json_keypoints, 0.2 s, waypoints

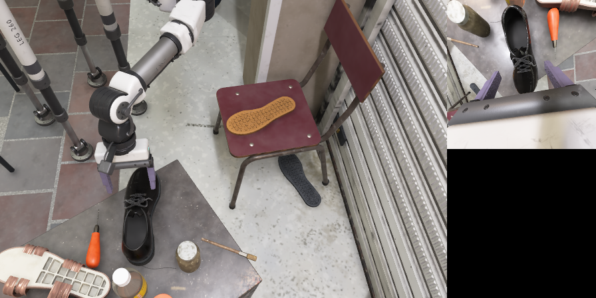R 714 -260 617, 25 -23 -94, -69 -73 0, 91. Camera 1094 -413 1388, -31 42 -86, 77 63 3
{"arm": {"points": [684.2, -231.9, 729.7, 751.8, -219.7, 616.8, 675.5, -300.1, 616.8]}}

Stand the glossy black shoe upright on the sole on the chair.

{"arm": {"points": [691.8, -238.2, 703.7, 759.3, -226.0, 590.7, 683.0, -306.4, 590.8]}}
